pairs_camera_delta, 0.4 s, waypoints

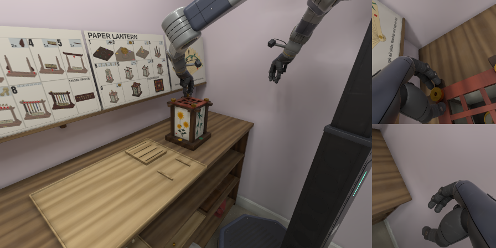R 452 -227 937, -3 91 42, 3 -42 91, 34, tips 15 23 125, 24 71 126, 6 71 125, -10 40 67, -21 39 60. L 8 -165 1002, -3 92 40, -42 35 -84, 33, tips 15 -23 125, 24 -71 126, 7 -70 125, -10 -41 58, -22 -40 53. Base. Camera 498, 3 -91 -41

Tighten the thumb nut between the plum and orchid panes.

R: position x=+0 y=+0 z=+0 grip=+1 thumb thumb_x=+0 thumb_y=+0 thumb_z=+0 index index_x=+0 index_y=+0 index_z=+0 middle middle_x=+0 middle_y=+0 middle_z=+0 ring ring_x=+0 ring_y=+1 ring_z=-1 little little_x=+0 little_y=+0 little_z=+0 | L: position x=+1 y=-1 z=+0 rotation rx=+1.2 ry=-29.1 rz=-13.6 grip=+2 thumb thumb_x=+0 thumb_y=+1 thumb_z=+0 index index_x=-1 index_y=-1 index_z=+0 middle middle_x=+0 middle_y=-1 middle_z=+0 ring ring_x=+0 ring_y=+1 ring_z=+6 little little_x=+0 little_y=+0 little_z=+4 | base forward=+0 left=+0 turn_left=+0.0
